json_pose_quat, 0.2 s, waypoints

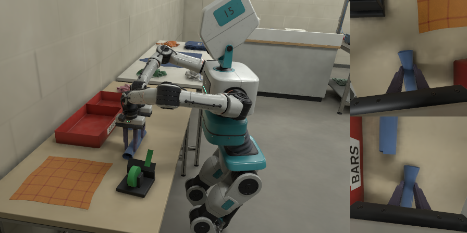R 467 -38 28, 0 0 -100, -98 21 0, 31. L 497 97 28, 0 0 -100, 98 -22 0, 31. Base. Camera 386 1333 770, -7 -91 -42, -100 5 5
{"right": {"position": [0.467, -0.038, 0.028], "rotation": [0.002, -0.627, 0.779, 0.000], "gripper": 0.031}, "left": {"position": [0.497, 0.097, 0.028], "rotation": [0.000, 0.780, 0.626, 0.001], "gripper": 0.031}, "base": [0.000, 0.000, 0.000]}

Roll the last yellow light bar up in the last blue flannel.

{"right": {"position": [0.470, -0.039, 0.030], "rotation": [0.063, -0.624, 0.775, -0.078], "gripper": 0.029}, "left": {"position": [0.500, 0.097, 0.030], "rotation": [0.076, 0.773, 0.626, 0.063], "gripper": 0.029}}
